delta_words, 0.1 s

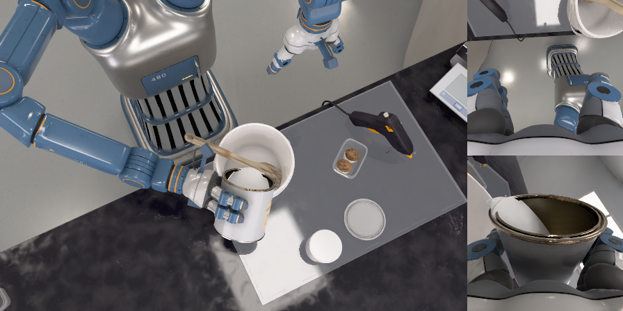R 7 864 165, 96 5 -27, -11 -82 -56, 101, tips 0 -62 117, 14 62 118, -16 62 118. L 145 777 450, 0 100 0, -90 0 -43, 115, tips 0 72 116, 15 -71 117, -15 -71 117. Camera 1098, 0 96 28, 100 0 0

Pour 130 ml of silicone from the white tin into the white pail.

R up 3 away 2 tipnear 5 tipleft 1 close 15t500526501i501478502m502477502 L right 0
